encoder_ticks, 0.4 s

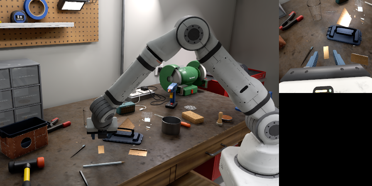R joints -2 40 101 122 -48 123, 641 -121 978, 14 -63 -76, -98 -22 0, 50. Torso joints 556. Camera 466 849 1481, 3 -95 -31, -100 -4 4
2026,2501,3193,3435,1499,3446,50,556

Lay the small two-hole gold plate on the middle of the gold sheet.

2032,2515,3190,3424,1509,3454,45,556
